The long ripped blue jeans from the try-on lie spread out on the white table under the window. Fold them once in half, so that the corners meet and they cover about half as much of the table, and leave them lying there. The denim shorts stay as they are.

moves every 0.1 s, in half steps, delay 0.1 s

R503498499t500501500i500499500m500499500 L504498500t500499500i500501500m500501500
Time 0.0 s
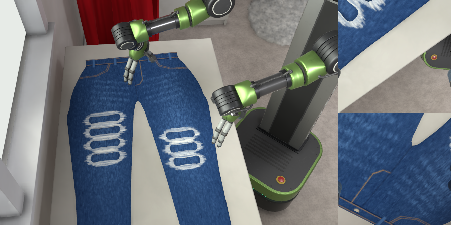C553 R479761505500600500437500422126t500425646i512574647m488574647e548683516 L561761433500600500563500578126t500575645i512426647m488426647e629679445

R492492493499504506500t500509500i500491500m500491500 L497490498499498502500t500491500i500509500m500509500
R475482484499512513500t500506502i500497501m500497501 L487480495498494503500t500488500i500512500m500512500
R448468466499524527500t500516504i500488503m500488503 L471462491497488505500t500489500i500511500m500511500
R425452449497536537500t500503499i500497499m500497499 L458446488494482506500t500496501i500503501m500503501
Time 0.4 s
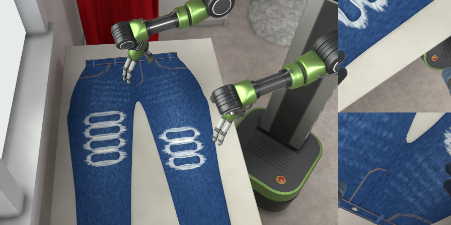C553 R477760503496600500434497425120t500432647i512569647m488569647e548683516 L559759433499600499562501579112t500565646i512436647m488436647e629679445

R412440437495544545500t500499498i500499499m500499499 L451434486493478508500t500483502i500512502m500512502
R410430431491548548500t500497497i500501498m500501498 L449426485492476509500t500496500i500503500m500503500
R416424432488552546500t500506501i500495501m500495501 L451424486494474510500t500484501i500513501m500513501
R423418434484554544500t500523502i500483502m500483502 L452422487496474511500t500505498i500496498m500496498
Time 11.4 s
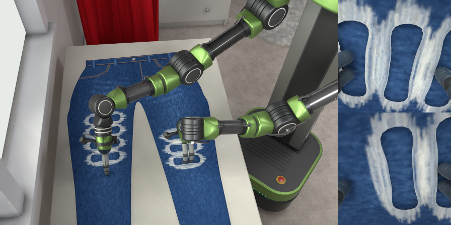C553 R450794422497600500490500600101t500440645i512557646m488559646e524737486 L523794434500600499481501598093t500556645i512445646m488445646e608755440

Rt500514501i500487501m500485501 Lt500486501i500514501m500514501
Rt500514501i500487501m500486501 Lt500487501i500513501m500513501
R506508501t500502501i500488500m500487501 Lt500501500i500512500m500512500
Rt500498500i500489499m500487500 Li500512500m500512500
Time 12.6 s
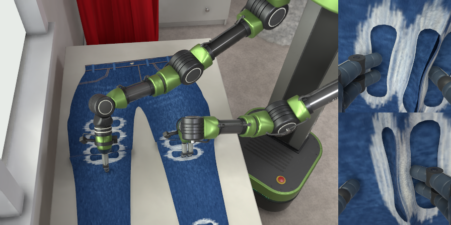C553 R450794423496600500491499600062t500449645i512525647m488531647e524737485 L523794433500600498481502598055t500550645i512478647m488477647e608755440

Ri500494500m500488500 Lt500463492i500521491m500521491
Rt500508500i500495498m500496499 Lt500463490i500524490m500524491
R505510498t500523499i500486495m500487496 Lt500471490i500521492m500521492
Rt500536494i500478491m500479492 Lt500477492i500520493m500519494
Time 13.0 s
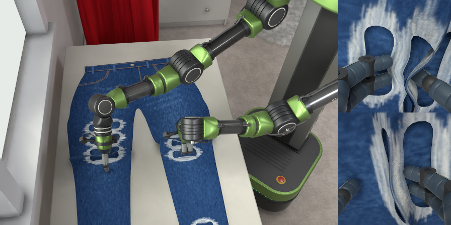C553 R450794422497600500490499600054t500450645i512518646m488524646e524737485 L523795434500600499481501598018t500525641i512489643m488490642e608755440

Rt500537491i500476490m500476491 Li500521492m500519493
Rt500531490i500478491m500479492 Lt500478492i500523490m500515494
R505508503t500523492i500479493m500482495 Lt500480493i500524489m500510496
R505504498t500517494i500482495m500486497 L503506499t500482494i500522491m500509497
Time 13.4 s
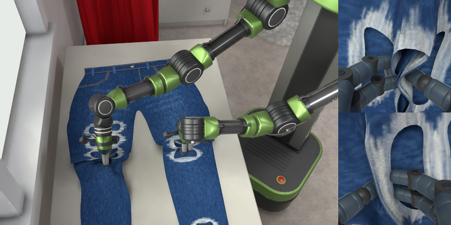C553 R450794423497600500490500600005t500480640i512501640m488504639e524737485 L523794434500600499481501598004t500518641i512492644m488502639e608755440

R507502499t500518494i500482495m500486496 L503504499t500484495i500520492m500508498
Rt500519493i500482494m500486495 Lt500487496i500518493m500506499
Rt500518493m500488495 Lt500490498i500515495m500503500
Rt500515495i500486495m500491497 L502506501t500494499i500511496m500500501
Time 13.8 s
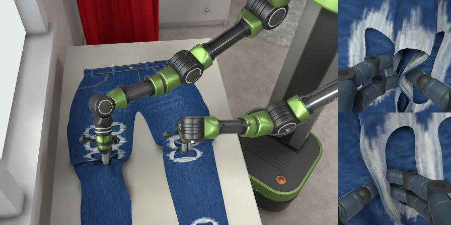C553 R450794423496600500491500600003t500479642i512498642m488500642e524737486 L523794434500600499481501598004t500520642i512493646m488503641e608755440

Rt500509498i500491498m500496499 Lt500497500i500509497m500498502
Rt500505500i500494500m500499501 Lt500498500i500507498m500497502
R505508498t500503500i500496500m500501501 Lt500500501i500506499m500496503
R506508501501500498500t500502500i500498501m500501502 Li500505499m500495502
R506508501t500501500i500499501m500502502 Lt500500501i500504499m500496502
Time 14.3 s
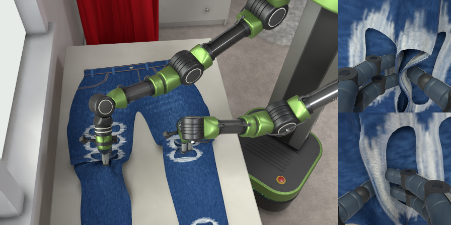C553 R450793422496600500491500600006t500475644i512497644m488501643e524737485 L523794434500600499481501598007t500522644i512494646m488501644e608755440

Rt500501500i500500501m500502502
Rt500500501i500500501m500502501 Lt500501500
Ri500500501 Li500503500
Rt500503500i500498500m500499500 Lt500497499i500505498m500500501
Rt500514495i500490495m500491495 Lt500486496i500512495m500508497
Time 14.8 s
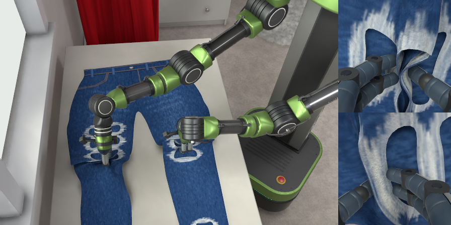C553 R450794422497600500491500600010t500474645i512499646m488504646e524737485 L523794434500600499481501598009t500523645i512495647m488499645e608755440

Rt500525489i500482489m500482490 Lt500476490i500520490m500515492
Rt500530486i500478486m500479488 Lt500470485i500525486m500520488
Rt500526488
R505502498 L504502500
R505500498 L503500499
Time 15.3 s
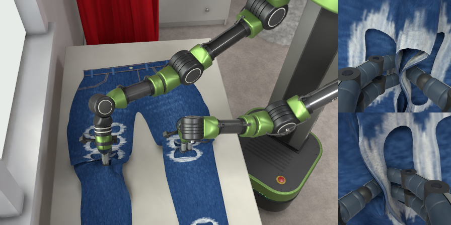C553 R450794423497600500491500600002t500479643i512498645m488499644e524737486 L523794434500600499481501598004t500520644i512497646m488501644e608755440

R507496499 L503496499
R507492499 L503494499500500500500
R507486499498500499500 L504488500496500503500
R504480500496502500500 L504484500491500504500
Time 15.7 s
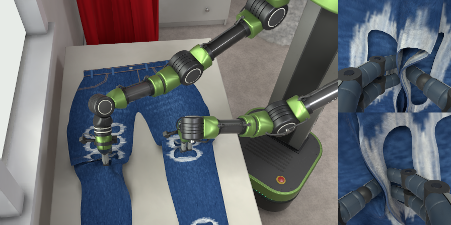C553 R450794423497600501491499600002t500479643i512498645m488499644e524737485 L523793434500600499481501598003t500520643i512499645m488501644e608755440

R504470500493504501500 L506476501483500506500
R504462500493506501500 L504466500475500509500
R505450498490506501500 L504454500468500512500
R505442496487508502500 L505444496460500514500
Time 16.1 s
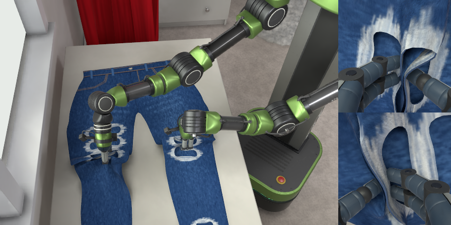C553 R450790422497600498493502600002t500479643i512498645m488499644e525740486 L523790433497599490481509598001t500519643i512501645m488500644e609757443

R504436493485508503500 L507438492457500515500
R504434489483508502500 L505434487454500516500
R502434485483508502500 L505434482455500514500
R502432480483508502500 L507436476454498513500
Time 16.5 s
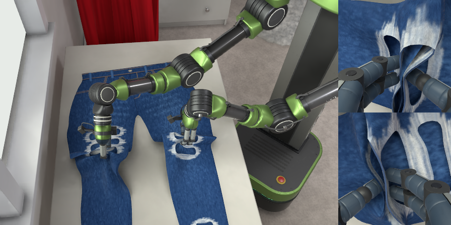C553 R450780421496599490497510599002t500479643i512498645m488499643e525743488 L523780432488594467479530593001t500519643i512501645m488500645e610760448

R502430476482506504500 L506434469454498513500
R502426471480506503500 L507432463452498512500t500474488
R502424467479506504500 L507428456453498510500
R502422460477506503500 L507426447451498509500
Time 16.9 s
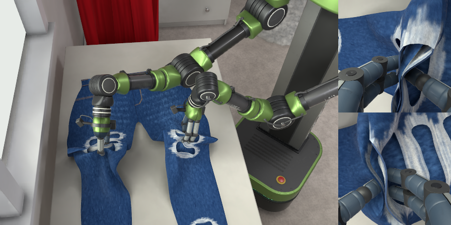C553 R450768417494598480501521598002t500479643i512498645m488498643e525743488 L524769426482580443475552582001t500518642i512501645m488499645e610762453

R502420451475504507500 L508422433450498507500m500521487
R500416443473504508500t500526488 L507418422452496503500
R501412434472502509500 L510416409454494500500m500522487
R499414428469500510500 L510416400457494494500
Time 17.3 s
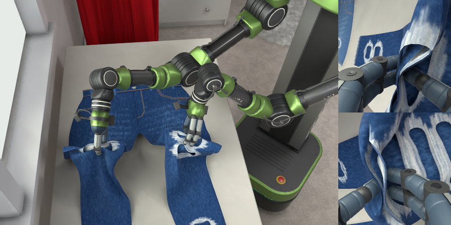C553 R449755408490594466503534594002t500479643i512498645m488498643e525740486 L524755415480560423472572563001t500517642i512501645m488498646e609761454

R499418424468498512500 L510422393459496491500
R498422421468498512500 L510424389460498489500i500520487
R500426418469496515500 L510430384462500486500m500523486
R500432418468496516500 L512434385466502483500
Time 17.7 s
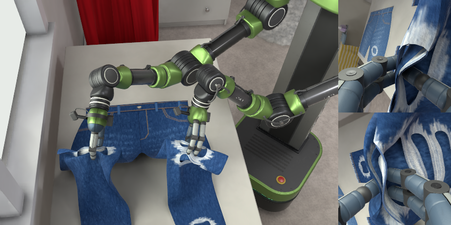C553 R449741395485586450500550587002t500479643i512498645m488498643e524734483 L526741397485541410474586543001t500517642i512501645m488498646e607756450

R501442425471494516500 L510444393474500481500
R501454434473494515500 L509454406480500479500
R499462449479494513500 L507464426486498481500
R501472462484496512500 L506474444490498485500
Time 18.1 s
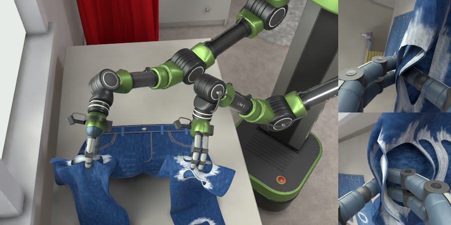C553 R448731381480574436493564577002t500479643i512498645m488497643e525727479 L527731378488527404484595528000t500517642i512501645m488498646e605750443

R503480479489498508500 L505484466494500490500
L506490485497500496500
R505494498496500503500
hold
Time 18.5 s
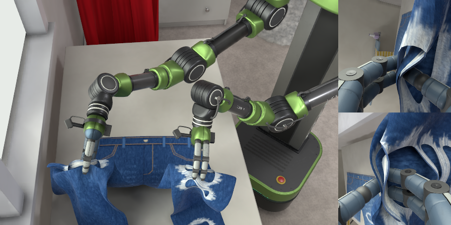C553 R447728376478569431488569572002t500479643i512498645m488497643e525724477 L527728370491523403491597524000t500517642i512501645m488498646e603746440

hold
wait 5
R505494503
R505488503e498480499 L504490500e499490497
R505478503e498470499 L504480500e499480497
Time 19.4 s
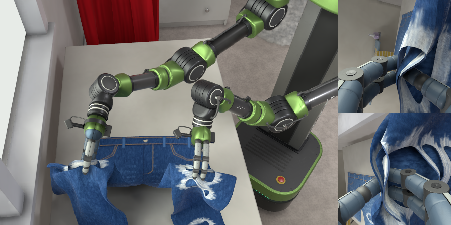C553 R447728376478568430488569571002t500479643i512498645m488497642e525725477 L528728370491523403491597524000t500517642i512501645m488498646e603746440

R505466503e498458499 L504468500e499468497
R505456503e498452499 L503458502e498458499
R505446503e498442499 L503448502e497448498
R506438501e498434499 L503438502e497440498
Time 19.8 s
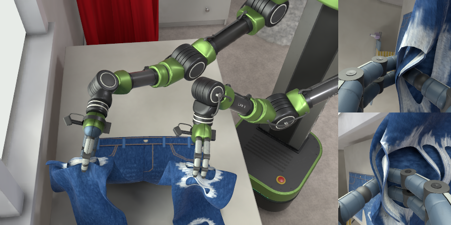C553 R447723376478568430488569571002t500479643i512498645m488497642e525720477 L528724370491523403491597524000t500517642i512501645m488498646e604742440

R506428501e497426496 L504428500e495432497
R506426501e497426496 L504426500e495432497
R505430503e498430499 L504432500i500521487e497436498
R505438503e498434499 L504440500e499440497
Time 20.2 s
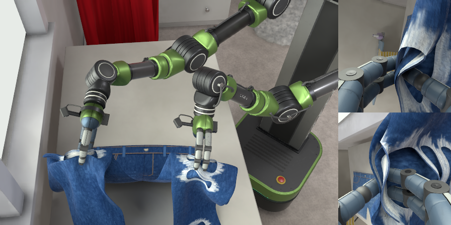C553 R447713375478568430488569571002t500479643i512498645m488497642e525710477 L527713370491523403491597524000t500517642i512501645m488498646e603732440

R505438503e498434499 L504440500e499440497
R505438503e498434499 L503440502e499438497
R505438503e498432499 L503438502e498438499
R507438504e498434499 L503440502e498438499
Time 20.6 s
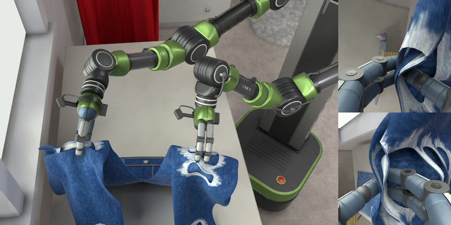C553 R447702375478568430488569571002t500479643i512498645m488497642e525700477 L527703370491523403491597524000t500517642i512501645m488498646e603722440

R507438504e498434499 L504440500e499440497
R508438502e498434499 L504440500e499440497
R506438501e498432499 L504440500e499440497
R506438501e498432499 L504440500e499440497
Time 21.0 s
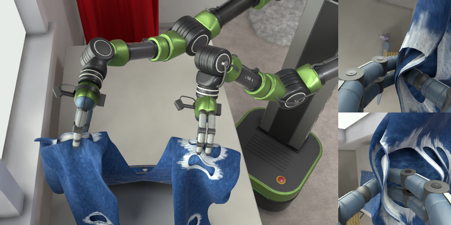C553 R447692376478568430488569571002t500479643i512498645m488497642e525690477 L527693370491523403491597524000t500517642i512501645m488498646e603712440

R505436503e498430499 L504438500e497438498
R507438504e498432499 L503440502e498440499
R507438504e498432499 L503438502e498438499
R507438504e498434499 L505440503e498440499
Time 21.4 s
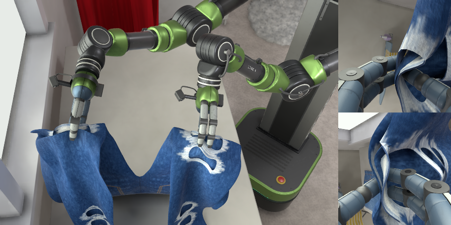C553 R447682375478568430488569571002t500479643i512498645m488497643e525680477 L527683370491523403491597524000t500517642i512501645m488498646e603702440

R507436504e498432499 L506438501e499440497
R507438504e498432499 L506440501e499440497
R508438502e498432499 L504440500e499438497
R506442501e498432499 L504442500e499440497
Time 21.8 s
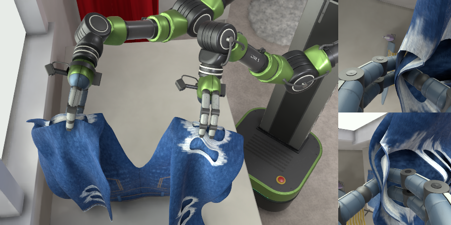C553 R447673376478568430488569571002t500479643i512498645m488497643e525670477 L527673370491523403491597524000t500517642i512501645m488498646e603692440

R506446501e498436499 L504448500e501444498
R507456504e498444499 L505458503e501452498
R507468504 L505470503
R507480504 L505480503
